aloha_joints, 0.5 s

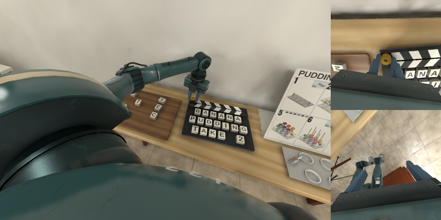R joints 89 78 -66 132 -75 106 -124, 307 -300 246, 0 1 -100, 0 -100 -1, 110. L joints 62 40 -60 70 66 -93 34, 554 313 44, -1 1 -100, 19 -98 -1, 29. Torso joints 432. Base. Head 45 47. Camera 85 56 509, 48 48 -73, 70 -71 0
[1.075, 0.698, -1.044, 1.222, 1.147, -1.624, 0.601, 0.26, 1.551, 1.364, -1.160, 2.308, -1.300, 1.854, -2.159, 1.00, 0.432, 0.000, 0.000, 0.000, 0.782, 0.826]

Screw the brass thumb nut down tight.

[1.122, 0.709, -1.135, 1.214, 1.195, -1.593, -0.468, 0.16, 1.550, 1.364, -1.160, 2.307, -1.302, 1.854, -2.160, 1.00, 0.432, 0.000, 0.000, 0.000, 0.782, 0.826]
